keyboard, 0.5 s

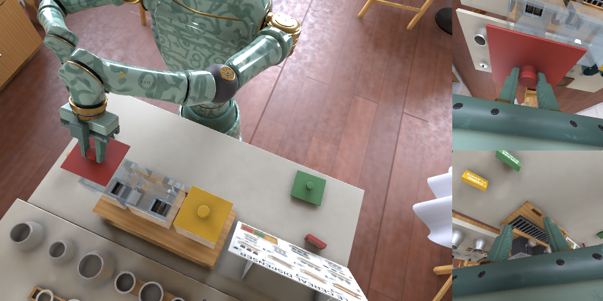R -366 891 585, 24 91 -34, 81 1 59, 50. L -261 683 303, -14 91 -39, 93 -1 -37, 28. Base. Camera 1153, 6 90 43, 100 -7 0

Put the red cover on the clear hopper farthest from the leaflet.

L> a2 f69 x28
